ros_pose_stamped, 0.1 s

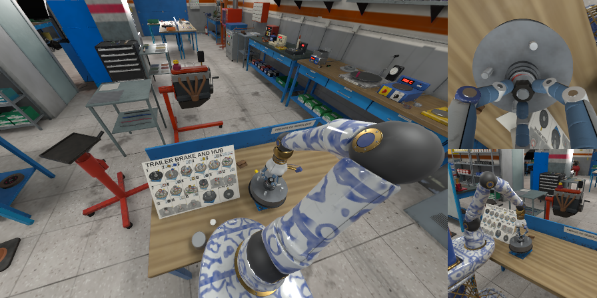R 350 -199 985, 0 0 -100, -47 88 0, 30, tips 0 -23 146, 20 12 146, -20 12 146. Base. Head -15 46. Camera 18 130 1616, 67 -18 -72, -26 -97 0
pose: {position: {x: 0.3504, y: -0.1990, z: 0.9850}, orientation: {x: -0.240, y: 0.971, z: 0.002, w: 0.002}}
gripper: {position: 0.0301}
thumb: {thumb_x: 0.0000, thumb_y: -0.0228, thumb_z: 0.1463}
index: {index_x: 0.0203, index_y: 0.0119, index_z: 0.1464}
middle: {middle_x: -0.0197, middle_y: 0.0116, middle_z: 0.1464}
base: {forward: 0.0000, left: 0.0000, turn_left: 0.000}
head: {pan: -0.260, tilt: 0.799}

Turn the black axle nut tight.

pose: {position: {x: 0.3497, y: -0.1989, z: 0.9842}, orientation: {x: -0.095, y: 0.995, z: 0.003, w: 0.000}}
gripper: {position: 0.0230}
thumb: {thumb_x: 0.0000, thumb_y: -0.0188, thumb_z: 0.1463}
index: {index_x: 0.0169, index_y: 0.0103, index_z: 0.1463}
middle: {middle_x: -0.0161, middle_y: 0.0094, middle_z: 0.1464}
